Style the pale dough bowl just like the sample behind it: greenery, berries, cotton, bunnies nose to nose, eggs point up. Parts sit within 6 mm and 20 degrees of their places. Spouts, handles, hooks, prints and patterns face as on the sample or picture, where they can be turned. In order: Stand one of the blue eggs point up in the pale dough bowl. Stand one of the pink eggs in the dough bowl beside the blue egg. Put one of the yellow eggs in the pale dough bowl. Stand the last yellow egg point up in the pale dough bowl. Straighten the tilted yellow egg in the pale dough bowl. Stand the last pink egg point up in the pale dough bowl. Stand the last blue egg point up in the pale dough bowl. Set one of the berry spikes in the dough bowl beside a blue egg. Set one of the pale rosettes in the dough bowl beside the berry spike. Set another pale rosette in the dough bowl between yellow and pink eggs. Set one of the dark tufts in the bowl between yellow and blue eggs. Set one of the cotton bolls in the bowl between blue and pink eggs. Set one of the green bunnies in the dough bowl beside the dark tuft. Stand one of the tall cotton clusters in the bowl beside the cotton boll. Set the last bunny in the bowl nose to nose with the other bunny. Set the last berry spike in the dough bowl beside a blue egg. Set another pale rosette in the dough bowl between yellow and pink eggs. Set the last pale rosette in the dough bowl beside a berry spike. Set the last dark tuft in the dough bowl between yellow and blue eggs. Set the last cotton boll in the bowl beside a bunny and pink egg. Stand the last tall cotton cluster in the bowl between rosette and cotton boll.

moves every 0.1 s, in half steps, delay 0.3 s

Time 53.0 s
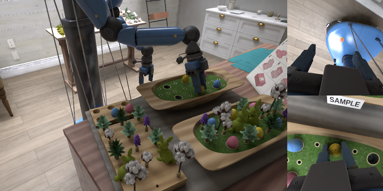C534 R563612423528590466431494428032e468557452 L507668528500600500441500419094e452564565

R500500500500500487500
R498500501501500488500
R500498500501500488500
R497500499499500489500
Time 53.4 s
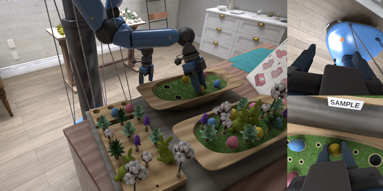C534 R563612423537587466431500428032e463560452 L507668528500600500441500419094e452564565

R500500500498500487500
R500502500501500488500
R500500500500500491514
R500500500500500496500
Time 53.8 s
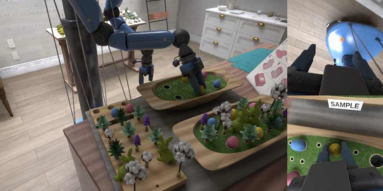C534 R563612423544583466431506428032e458562453 L507667528500600500441500419094e452564565

hold
hold
hold
hold
